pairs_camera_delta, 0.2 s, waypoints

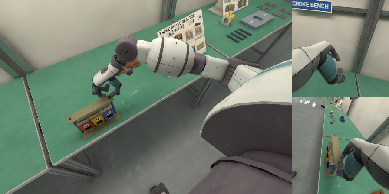R -177 -4 679, 2 69 72, -99 11 -7, 6, tips 24 39 133, 26 77 135, 9 55 93. L -790 20 414, 12 -24 96, 84 54 2, 18, tips 24 -31 134, 25 -86 135, 8 -54 93. Base. Camera 1500, 0 -55 -83

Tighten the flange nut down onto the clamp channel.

R: position x=+1 y=+4 z=+6 rotation rx=-0.2 ry=+0.1 rz=+0.1 grip=-1 thumb thumb_x=+0 thumb_y=-1 thumb_z=+0 index index_x=+0 index_y=+0 index_z=+0 middle middle_x=+0 middle_y=+0 middle_z=+0 | L: position x=+0 y=+0 z=+0 rotation rx=+0.0 ry=+0.0 rz=+0.1 grip=+1 thumb thumb_x=+0 thumb_y=+1 thumb_z=+0 index index_x=+0 index_y=+0 index_z=+0 middle middle_x=+0 middle_y=+0 middle_z=+0 | base forward=+0 left=+0 turn_left=+0.0
